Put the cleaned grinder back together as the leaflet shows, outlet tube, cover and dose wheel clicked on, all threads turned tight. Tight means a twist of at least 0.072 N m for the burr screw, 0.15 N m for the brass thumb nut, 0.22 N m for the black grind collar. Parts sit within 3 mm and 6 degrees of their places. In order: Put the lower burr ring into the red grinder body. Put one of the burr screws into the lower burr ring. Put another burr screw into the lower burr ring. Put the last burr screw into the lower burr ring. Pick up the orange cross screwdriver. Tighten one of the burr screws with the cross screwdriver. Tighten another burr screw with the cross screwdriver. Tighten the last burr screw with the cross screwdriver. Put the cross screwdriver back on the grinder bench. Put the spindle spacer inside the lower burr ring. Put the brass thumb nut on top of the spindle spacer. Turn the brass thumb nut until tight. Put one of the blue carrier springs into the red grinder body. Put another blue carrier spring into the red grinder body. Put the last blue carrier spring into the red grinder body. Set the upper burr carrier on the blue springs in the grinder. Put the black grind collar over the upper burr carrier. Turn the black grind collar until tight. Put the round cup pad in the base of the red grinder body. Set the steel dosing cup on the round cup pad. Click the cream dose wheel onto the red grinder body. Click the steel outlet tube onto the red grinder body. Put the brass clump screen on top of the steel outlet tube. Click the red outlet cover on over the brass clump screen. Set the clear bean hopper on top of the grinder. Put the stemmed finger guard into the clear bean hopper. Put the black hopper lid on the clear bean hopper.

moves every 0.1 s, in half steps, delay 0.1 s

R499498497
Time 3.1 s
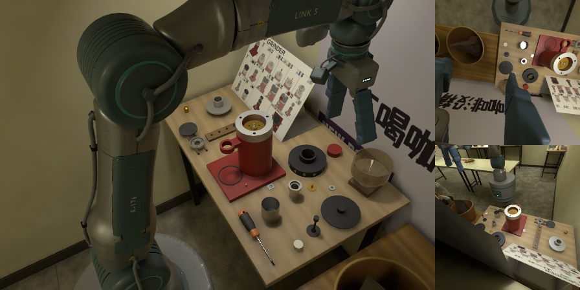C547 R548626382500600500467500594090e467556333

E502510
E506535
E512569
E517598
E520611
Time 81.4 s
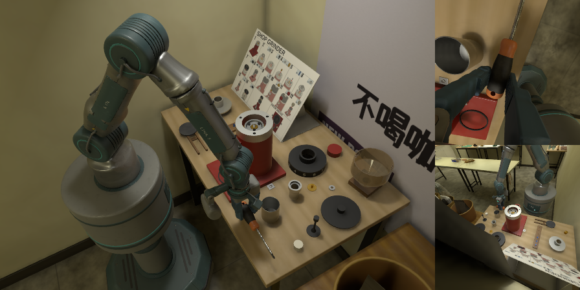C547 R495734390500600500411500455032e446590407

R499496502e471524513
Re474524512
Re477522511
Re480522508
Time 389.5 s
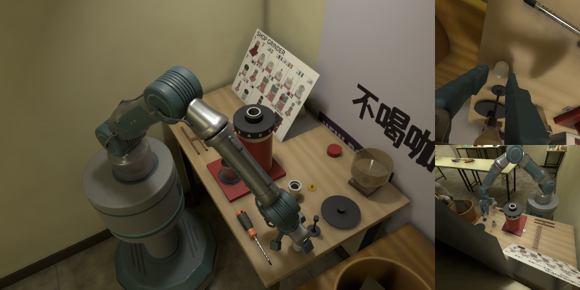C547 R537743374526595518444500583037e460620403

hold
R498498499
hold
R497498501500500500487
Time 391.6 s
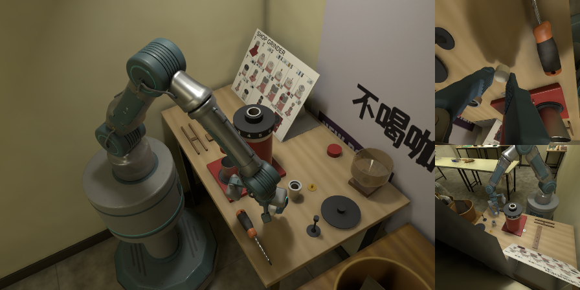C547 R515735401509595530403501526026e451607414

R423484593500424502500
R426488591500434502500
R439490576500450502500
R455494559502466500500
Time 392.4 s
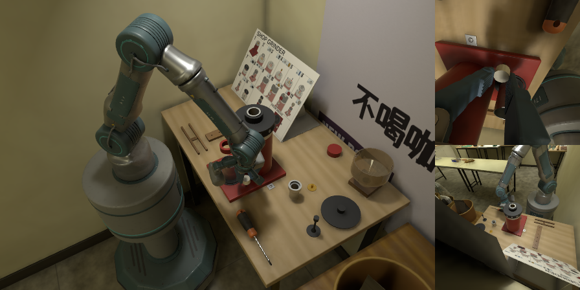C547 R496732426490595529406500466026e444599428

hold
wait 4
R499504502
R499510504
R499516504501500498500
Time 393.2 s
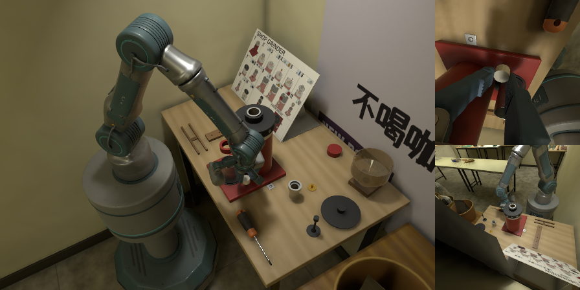C547 R496733426490595529406500466026e445599428

R497518503
R497514501
R497510501499500497500
R497506501
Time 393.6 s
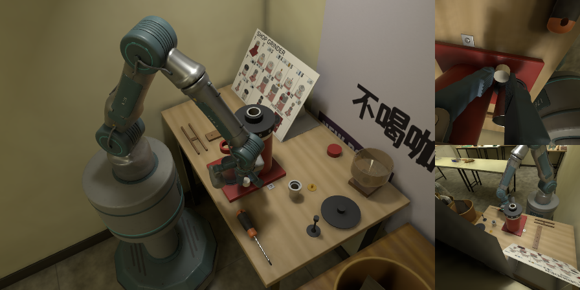C547 R496737426490595529406501466026e447601427

R497506501
hold
hold
hold
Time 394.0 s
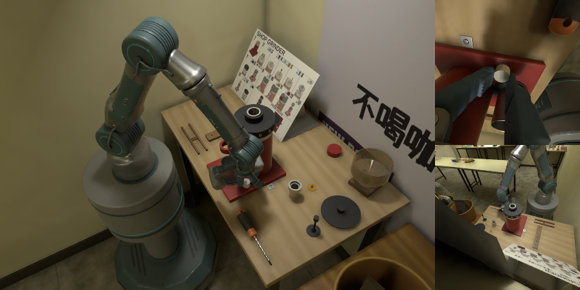C547 R496738426491595529406501466026e448601427

R497504501
R497510501
R497514501
R497512501499500502500
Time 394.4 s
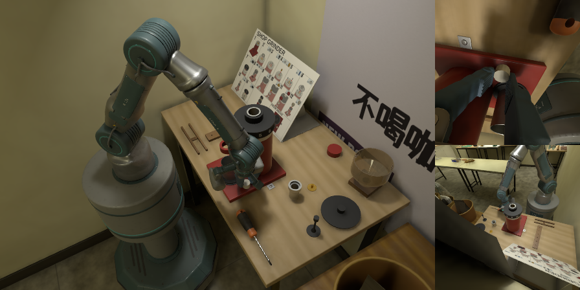C547 R496740426491595529406501466026e449602427

R497512501
R497514501501500503500
hold
hold
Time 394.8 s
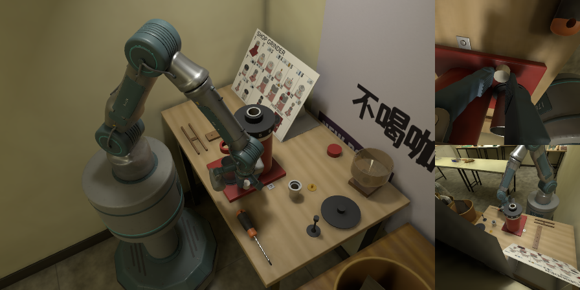C547 R496740426490595530406501466026e450602426

hold
R497508501500500500500
R497502501
R497496501498500499500
R497492501499500497500
hold
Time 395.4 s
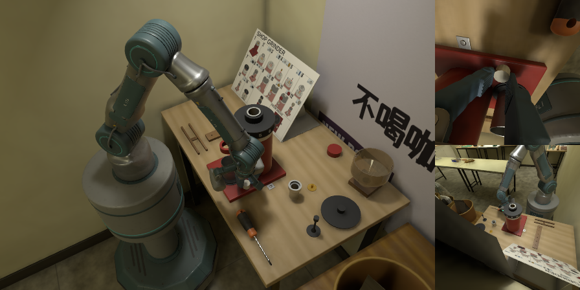C547 R496740426491595529406501466026e449602426

hold
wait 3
R500490500501500498510
R500490500501500498509
R500492500
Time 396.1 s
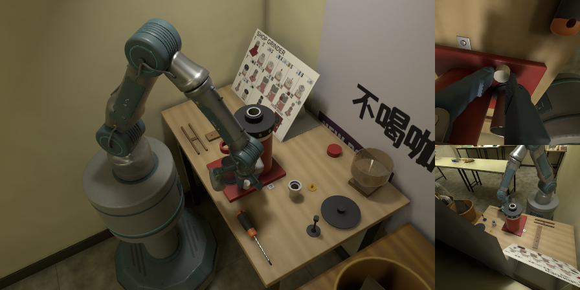C547 R496740426491595529406501466035e448602427

hold
hold
hold
R496490501
R495482496
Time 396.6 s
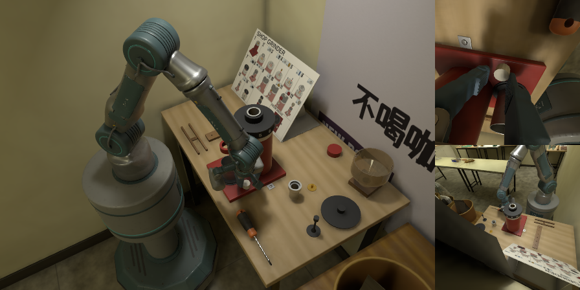C547 R496739426491595529406502466035e448602427

R507462487496502501500
R525450477493508502507
R556448469484518503500
R581458466477526507515
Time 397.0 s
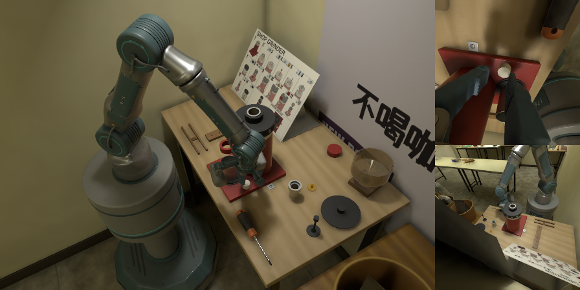C547 R499732423492596526405500470041e445599428

R598470472472532511500
R599478477471532512500
R594488484474530510500
R586494488477526508500
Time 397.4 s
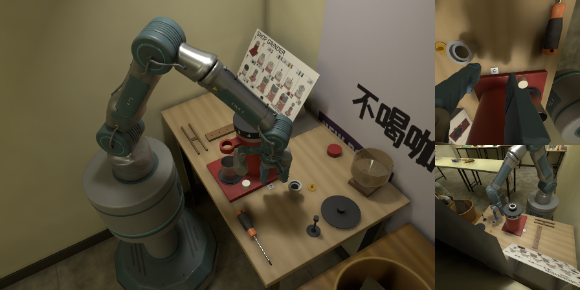C547 R518726417488599510401489491050e452603430

R568502493484520505500
R550504494490512504503
R528504497
R512502497498502500500
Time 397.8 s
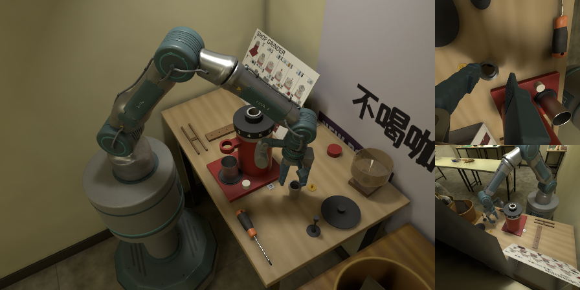C547 R532727416484599502401484505053e464612431

hold
R500498500
hold
hold
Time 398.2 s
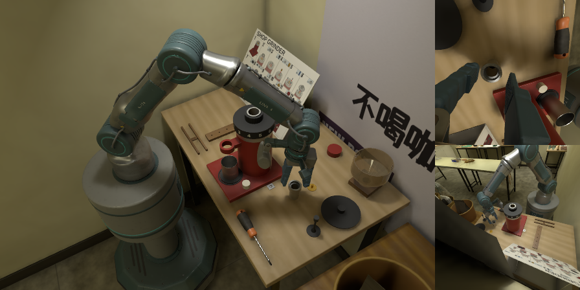C547 R533727416484599501401484505053e464612431

hold
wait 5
R502506504
R506516504500500500497
R508522504
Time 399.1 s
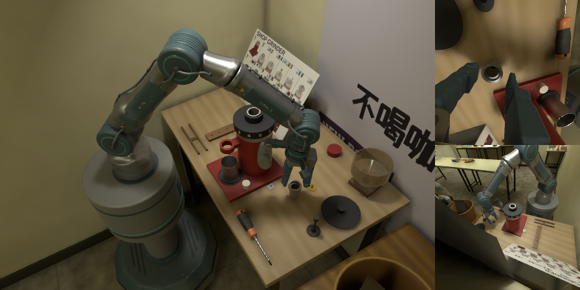C547 R533729416484599501401484505053e465613431

R504522502498500500494
R504514502
R502506502500500498500
R502500500
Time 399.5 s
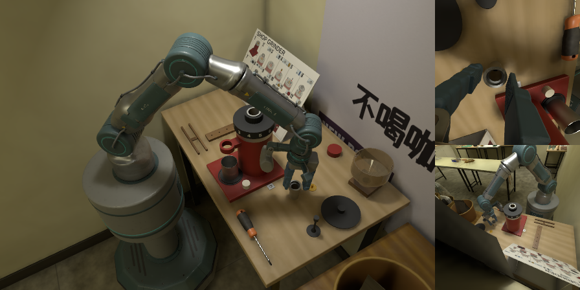C547 R535732416484599501401484505047e468615431

hold
hold
R498498502500500500486
hold
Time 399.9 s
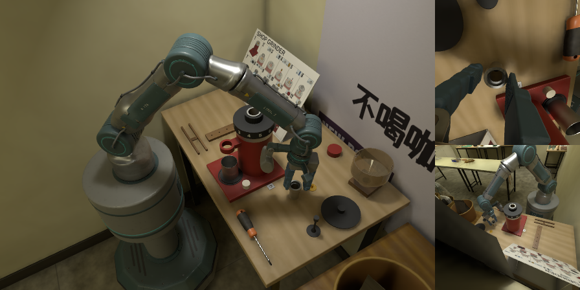C547 R535733416485599501401485505047e468615431

hold
hold
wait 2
R496482500500502500500
R490466497500504500500
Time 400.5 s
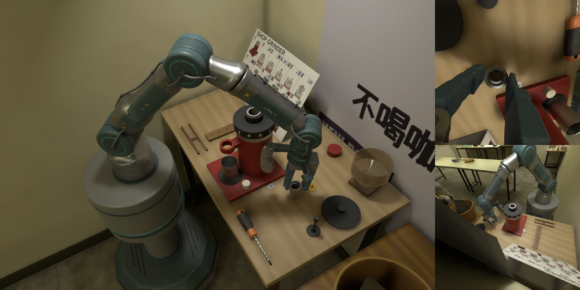C547 R535733416484599501401484505043e468615431

R467442488500510500500
R441426482500518500500
R420408485500530500500
R411400495500538500500
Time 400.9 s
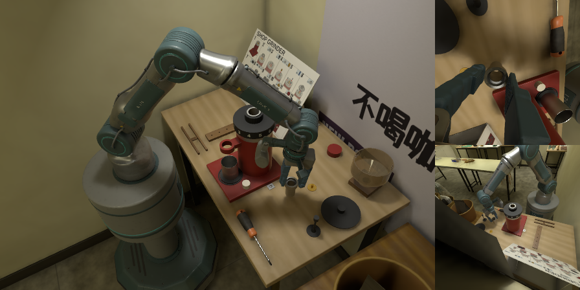C547 R529723414485599502402485512043e460609430

R406400510500544502500
R406402521501548502500
R407404532501550502500
R409408541501550502500
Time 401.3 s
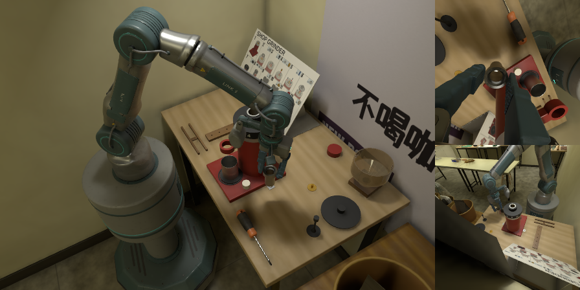C547 R509702415487599507411485544043e434593435

R409414555501548502500
R413424568501546502500
R421440584501540502500
R431460590501534501500
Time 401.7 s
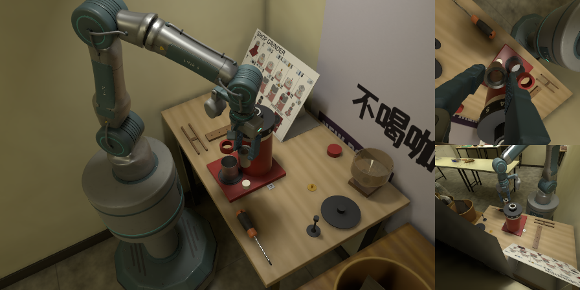C547 R494688424490599510428486567043e416588441

R452484581501524501500
R471500567502516501500
R487506543503510502500
R494504522
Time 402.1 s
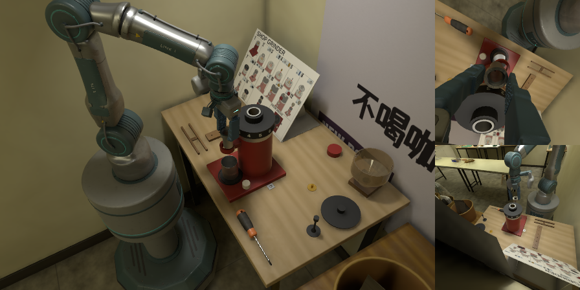C547 R484684440491599512441486580043e402586445

R497500508
hold
hold
hold
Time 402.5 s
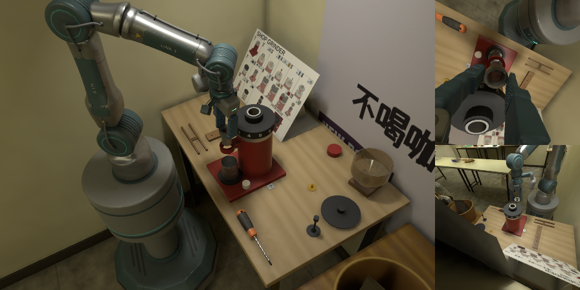C547 R483684443491599513443484581043e402586445

R497496501
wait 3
R497504500498500499500
R494508501497500498500
R494510501
R497506500
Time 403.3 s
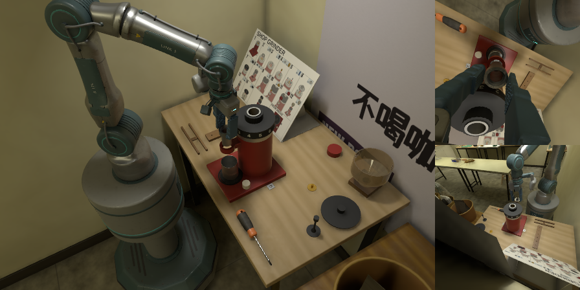C547 R483686443491599512443485581043e401586445

R500506500
R498504499
R497502500
hold
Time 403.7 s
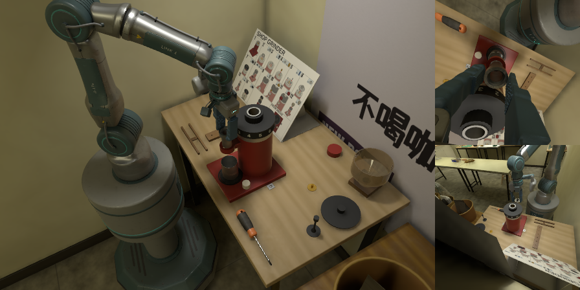C547 R483687443492599512443486581043e402586445

hold
hold
R497508500
R497522500
R497534500
